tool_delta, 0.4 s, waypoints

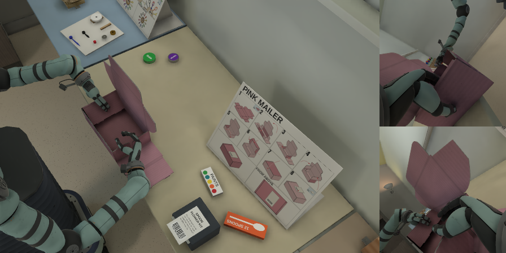R -246 1125 704, -77 0 63, 63 -6 77, 18, tips 14 24 105, 18 55 105, 4 55 105. L -339 1158 871, 40 90 -16, -59 39 71, 42, tips 12 -12 105, 17 -66 106, 4 -66 105. Base. Camera 1207, 0 83 56, 100 0 0

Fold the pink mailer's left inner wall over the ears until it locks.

R499500500500501501501t499500500i500500500m500500500 L503508507482496505486t501491499i500507499m500506500 B500500500
